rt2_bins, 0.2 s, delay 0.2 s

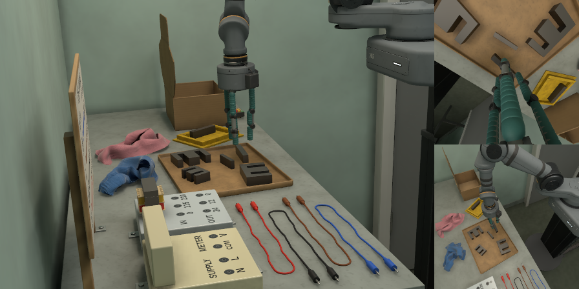R 463 -188 68, -1 0 -100, 100 -2 -1, 46. Camera 809 1336 537, -17 -94 -30, -98 20 -5

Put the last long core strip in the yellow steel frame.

0 128 128 128 128 128 128 164
